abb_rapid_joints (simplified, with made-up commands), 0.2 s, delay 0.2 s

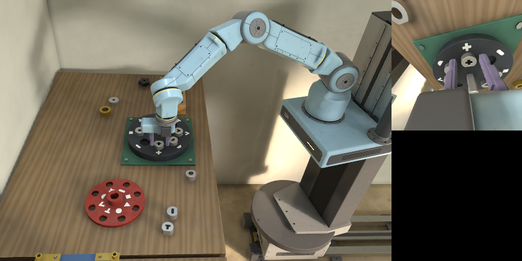R joints 9 59 26 69 -45 67 -73, 703 45 82, 0 0 -100, 97 -25 0, 39. Torso joints 580. Camera 926 880 880, -28 -71 -65, -95 30 7
MoveAbsJ [8.8,59.1,25.9,69.5,-45.0,67.0,-73.4], v10, fine, tool0;
g_MoveTo 38.8;
Set_torso [580.3];

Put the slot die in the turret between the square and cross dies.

MoveAbsJ [-2.6,62.5,24.5,60.3,-45.0,72.7,-68.0], v400, fine, tool0;
